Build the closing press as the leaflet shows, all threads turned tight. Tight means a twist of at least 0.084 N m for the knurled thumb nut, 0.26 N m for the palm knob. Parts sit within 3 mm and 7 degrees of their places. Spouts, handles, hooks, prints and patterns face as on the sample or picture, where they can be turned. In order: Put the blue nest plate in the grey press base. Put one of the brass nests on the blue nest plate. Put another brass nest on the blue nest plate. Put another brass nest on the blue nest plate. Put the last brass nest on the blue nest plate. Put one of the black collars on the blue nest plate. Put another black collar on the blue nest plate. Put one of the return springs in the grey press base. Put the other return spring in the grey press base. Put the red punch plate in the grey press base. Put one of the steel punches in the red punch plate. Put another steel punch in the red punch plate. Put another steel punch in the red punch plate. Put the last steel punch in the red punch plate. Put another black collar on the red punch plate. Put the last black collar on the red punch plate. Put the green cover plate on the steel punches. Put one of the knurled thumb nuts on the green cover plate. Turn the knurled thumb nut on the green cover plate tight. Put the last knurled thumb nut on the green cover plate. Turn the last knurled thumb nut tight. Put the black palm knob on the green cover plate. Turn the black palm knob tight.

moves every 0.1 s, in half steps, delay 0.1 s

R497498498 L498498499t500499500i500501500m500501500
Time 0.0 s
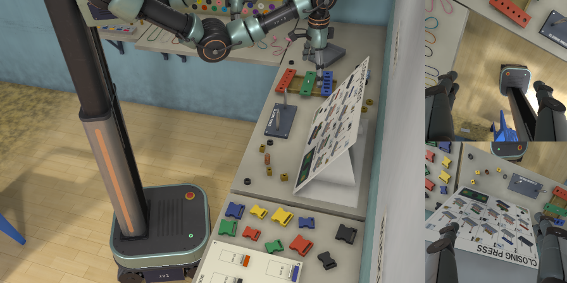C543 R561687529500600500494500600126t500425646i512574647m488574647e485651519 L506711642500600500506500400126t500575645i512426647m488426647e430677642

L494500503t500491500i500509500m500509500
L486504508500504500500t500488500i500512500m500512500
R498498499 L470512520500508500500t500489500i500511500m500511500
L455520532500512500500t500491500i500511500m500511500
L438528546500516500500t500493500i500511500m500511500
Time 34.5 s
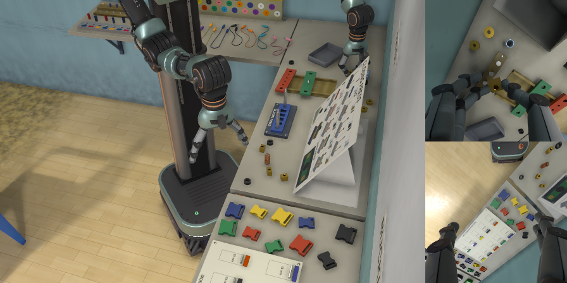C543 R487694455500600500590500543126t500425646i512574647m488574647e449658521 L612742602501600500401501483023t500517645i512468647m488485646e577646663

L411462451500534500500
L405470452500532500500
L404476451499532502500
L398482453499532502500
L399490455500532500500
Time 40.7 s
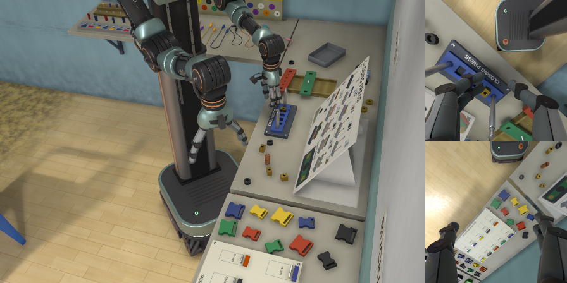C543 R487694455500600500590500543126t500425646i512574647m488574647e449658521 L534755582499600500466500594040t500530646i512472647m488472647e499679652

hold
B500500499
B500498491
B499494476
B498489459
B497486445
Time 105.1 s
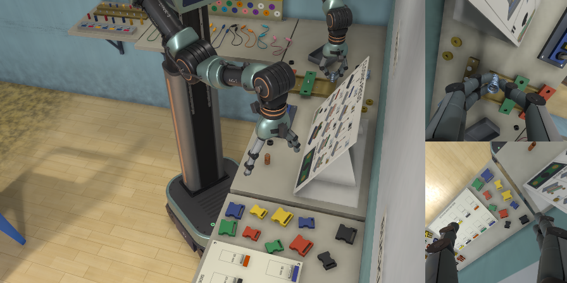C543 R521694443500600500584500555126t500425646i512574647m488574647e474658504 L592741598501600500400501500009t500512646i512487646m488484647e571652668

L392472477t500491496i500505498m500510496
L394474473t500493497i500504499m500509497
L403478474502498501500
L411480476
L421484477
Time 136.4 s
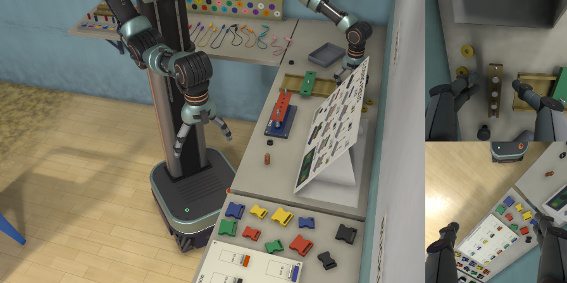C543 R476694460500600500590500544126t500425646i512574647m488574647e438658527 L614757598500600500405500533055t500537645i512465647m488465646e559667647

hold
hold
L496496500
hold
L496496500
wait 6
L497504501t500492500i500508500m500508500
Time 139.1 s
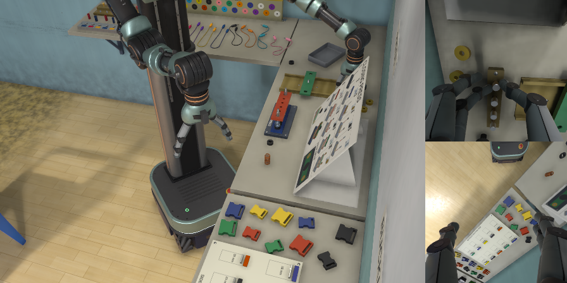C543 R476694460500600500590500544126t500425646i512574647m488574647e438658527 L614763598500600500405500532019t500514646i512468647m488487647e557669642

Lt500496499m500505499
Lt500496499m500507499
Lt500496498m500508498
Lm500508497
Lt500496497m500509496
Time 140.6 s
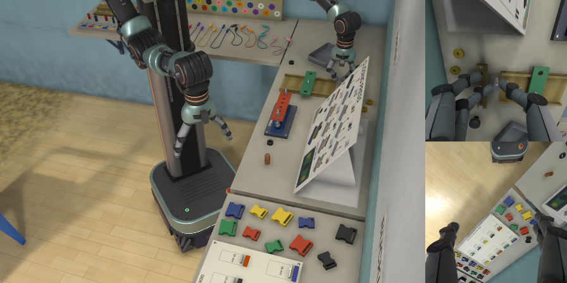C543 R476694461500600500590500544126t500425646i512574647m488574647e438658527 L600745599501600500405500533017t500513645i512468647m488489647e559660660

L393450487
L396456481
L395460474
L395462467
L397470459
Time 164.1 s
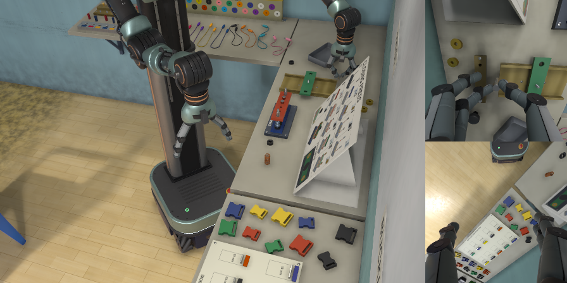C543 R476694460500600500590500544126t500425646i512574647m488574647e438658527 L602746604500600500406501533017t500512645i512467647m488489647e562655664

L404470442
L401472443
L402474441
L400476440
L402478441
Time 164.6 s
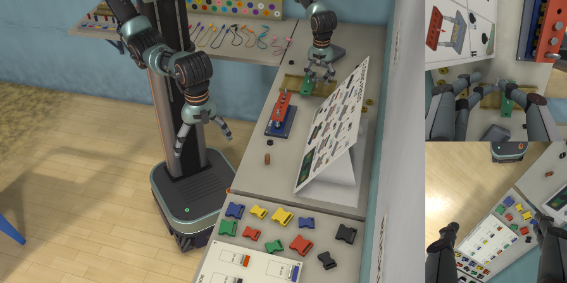C543 R476694460500600500590500544126t500425646i512574647m488574647e438658527 L577739588500600499406500533017t500512645i512467647m488489647e553664664

L404480442
L404484442
L407490444
L413496447
L427506458
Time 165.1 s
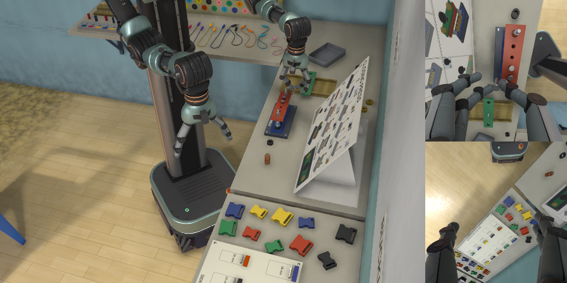C543 R476694460500600500590500544126t500425646i512574647m488574647e438658527 L553735573500600499406500533017t500512645i512467647m488489647e527682650

L442512468
L466516483
L482516492500498500500
L496510500
hold
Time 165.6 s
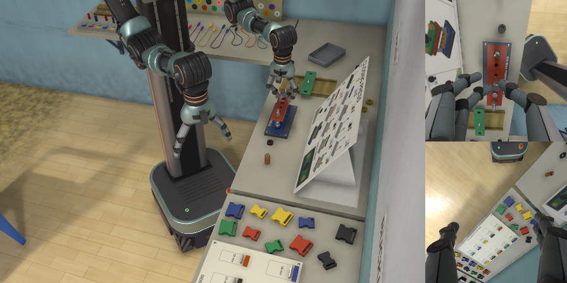C543 R476694460500600500590500544126t500425646i512574647m488574647e438658527 L542739567500600500405500532017t500512645i512467647m488489647e509687639

hold
hold
L497498501
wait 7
L501500503
hold
hold
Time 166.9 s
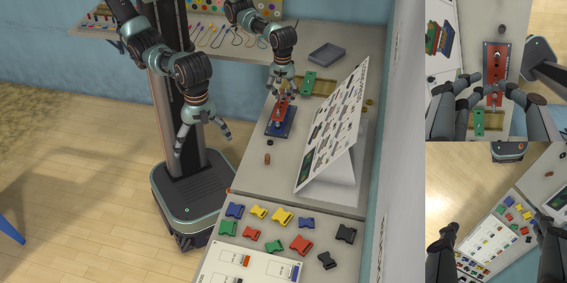C543 R476694460500600500590500544126t500425646i512574647m488574647e438658527 L542739567500600500405500532017t500512645i512467647m488489647e508687639

hold
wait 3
L497502501500500496500
L497506498502500492500
L494510499503500490500
L496512500502500488500
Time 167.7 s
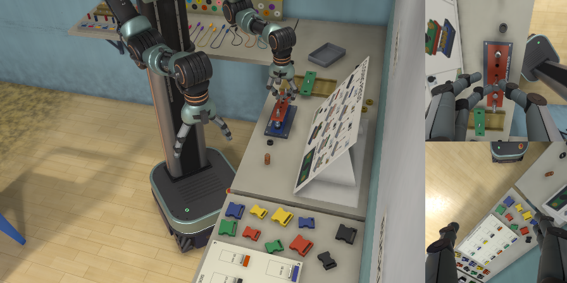C543 R476694460500600500590500544126t500425646i512574647m488574647e438658527 L542740567502600500405502532017t500512645i512467647m488489647e506687638

L497514501
L499512502
L501510503
L501510503
L499506502
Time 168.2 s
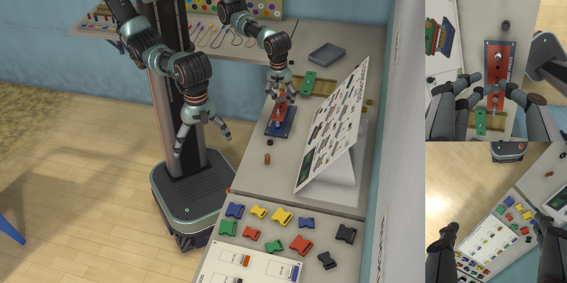C543 R476694460500600500590500544126t500425646i512574647m488574647e438658527 L542744567508600501406507532017t500512645i512467647m488489647e502687637

hold
L497498501
hold
L499500502
L499510502
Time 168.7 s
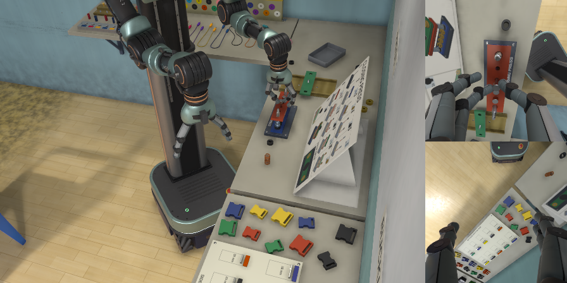C543 R476694460500600500590500544126t500425646i512574647m488574647e438658527 L542745567508600501406507532017t500512645i512467647m488489647e502687637

L499520502
L499524502
L499520502
L499512502
hold
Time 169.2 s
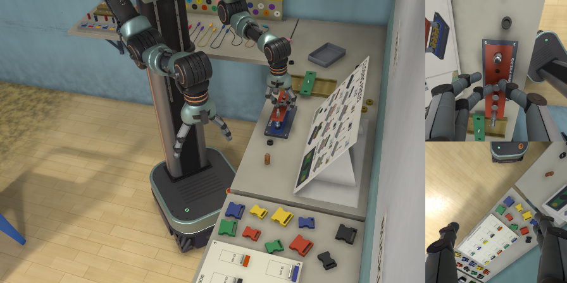C543 R476694460500600500590500544126t500425646i512574647m488574647e438658527 L542749567508600502406507532017t500512645i512467647m488489647e502687637

Lt500501502m500500499
hold
Lm500501499
L499500502t500501500m500502500
Lt500501499i500499500m500501500
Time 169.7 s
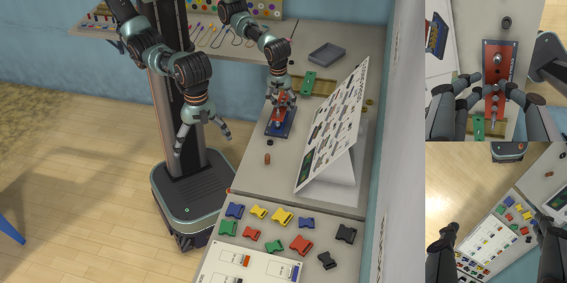C543 R476694460500600500590500544126t500425646i512574647m488574647e438658527 L542750567508600501406507532018t500512646i512467647m488487647e502687637

L499500502t500502499i500497500m500499500
L499498502t500504500i500496500m500498500
L497486501t500505500i500496500m500497500
L503474504t500505500i500499500
L525466521t500508500i500502500m500493499
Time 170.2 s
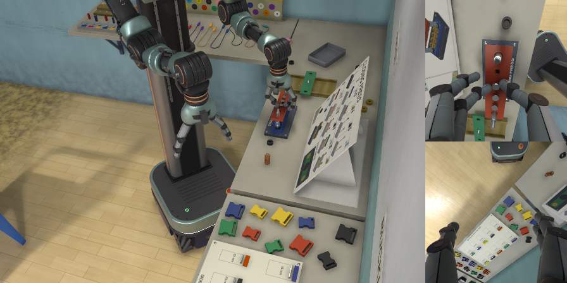C543 R476694460500600500590500544126t500425646i512574647m488574647e438658526 L542749567508600501406507532023t500515645i512464647m488485647e502687637

L553466541501500503500i500505500m500493499
L576478556t500505501i500507500
L590494564t500503501i500508500
L595504568499500502500i500508500
L596508569498500503500i500508500
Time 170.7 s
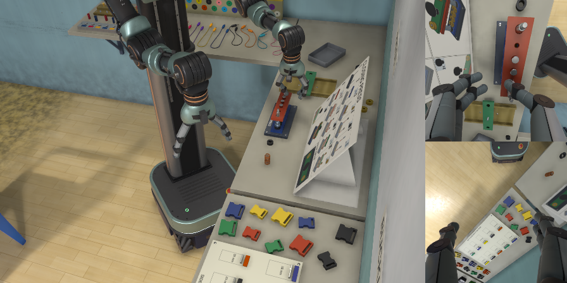C543 R476694460500600500590500544126t500425646i512574647m488574647e438658527 L556743576507600502405506532032t500523645i512470647m488477647e522684649

L593510567i500505500
L589510566499500502500
L590512568499500502500
L591514567499500502500
L591516567499500502500
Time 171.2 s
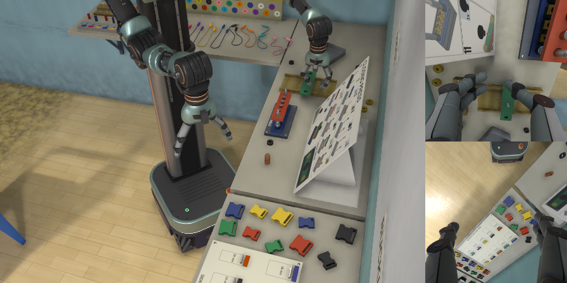C543 R476694460500600500590500544126t500425646i512574647m488574647e438658527 L581746594504600501405504532030t500524646i512477647m488477647e550666664

L589516566499500502500
L589516566499500502500
L591518567501500503500
L584518563
L578518557499500502500
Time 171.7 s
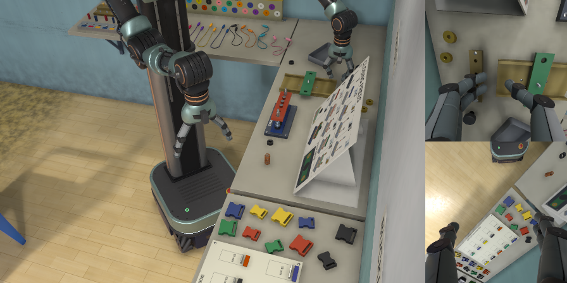C543 R476694460500600500590500544126t500425646i512574647m488574647e438658527 L606751611501600500405501532030t500524646i512477647m488477647e561655666

L566518550
L549516539
L531514526
L516510513
hold
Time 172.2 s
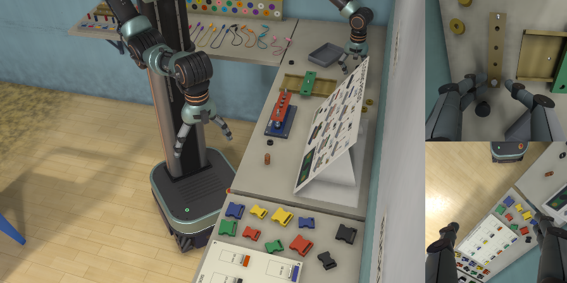C543 R476694460500600500590500544126t500425646i512574647m488574647e438658527 L622756622500600500405500532030t500524646i512477647m488477647e563657659

L499498502500500500500
hold
hold
hold
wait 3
L496496503
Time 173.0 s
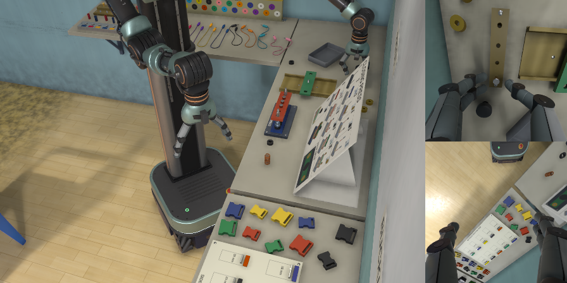C543 R476694460500600500590500544126t500425646i512574647m488574647e438658527 L623757623500600500405500532030t500524646i512477647m488477647e563658657

hold
hold
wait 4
L497504501
L497512501
L496520503
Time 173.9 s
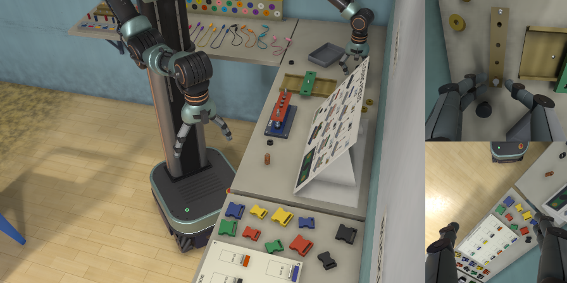C543 R476694460500600500590500544126t500425646i512574647m488574647e438658527 L623758623500600500405500532030t500524646i512477647m488477647e563658657

L497524501
L497522501
L496512500
L496504503
hold
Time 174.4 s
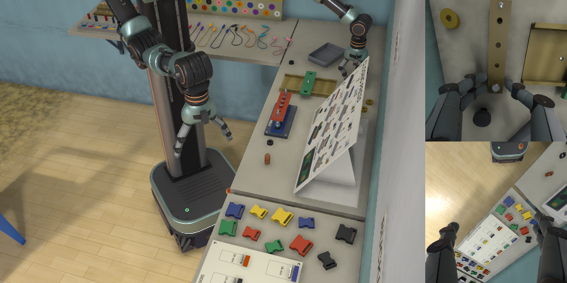C543 R476694460500600500590500544126t500425646i512574647m488574647e438658527 L622763623500600500405500532030t500524646i512477647m488477647e562662652

hold
hold
Lt500489500i500490500m500512500
hold
hold
hold
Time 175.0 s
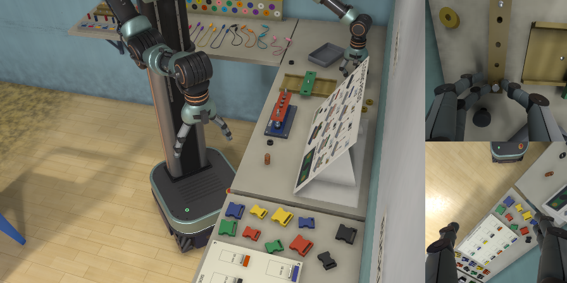C543 R476694460500600500590500544126t500425646i512574647m488574647e438658527 L622763623500600500405500532020t500515646i512469647m488486647e562662652

Lt500498500i500499500
Lt500497499m500503499
Lt500496499m500504499
Lt500495499m500506499
Lt500495498m500507498
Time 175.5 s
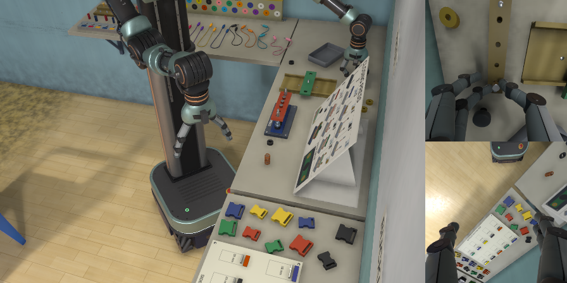C543 R476694460500600500590500544126t500425646i512574647m488574647e438658527 L622763623500600500405500532018t500513646i512467647m488487647e562662652

Lm500508497
hold
hold
L497486501
L498470499
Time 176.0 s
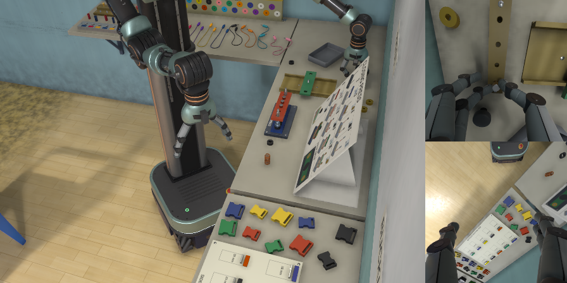C543 R476694460500600500590500544126t500425646i512574647m488574647e438658527 L622763623500600500405500532017t500512645i512467647m488488647e562662652

L494446494
L484428487500498500500
L467422468500496500500
L450426450500494500500
L438436434500494500500
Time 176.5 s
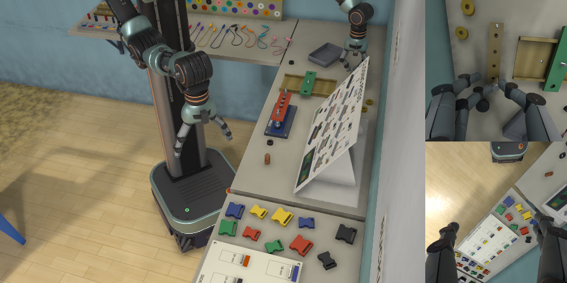C543 R476694461500600500590500544126t500425646i512574647m488574647e438658527 L618749618500600500405500530017t500512645i512467647m488488647e565652663

L434444429499494502500
L438452431499494502500
L442460436500494500500
L451472448
L459480459499496502500
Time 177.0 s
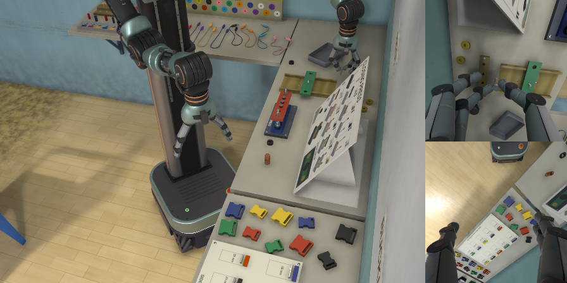C543 R476694460500600500590500544126t500425646i512574647m488574647e438658526 L603736601500600500403500525017t500512645i512467647m488488647e567647666

L472492473
L482500483
hold
hold
hold
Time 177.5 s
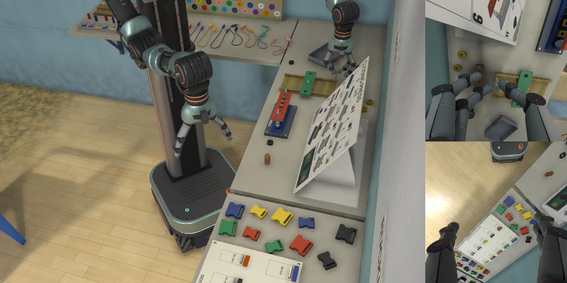C543 R476694460500600500590500544126t500425646i512574647m488574647e438658527 L598735595499600500403499524017t500512645i512467647m488488647e564653663

hold
L497498501
B498496500
B494485500
B487471500
B482457499
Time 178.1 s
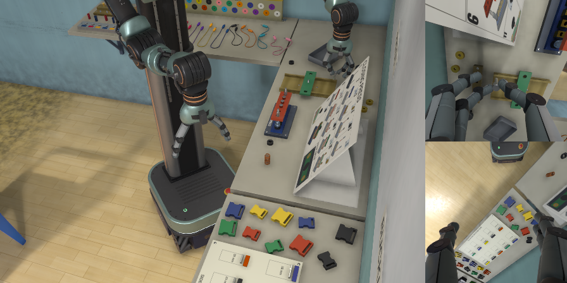C543 R474694460499600500590501544126t500425646i512574647m488574647e435658526 L596737595499600500403499524017t500512645i512467647m488488647e562653663

B478450499
B478448499
B480453500
B486465500
B492481500
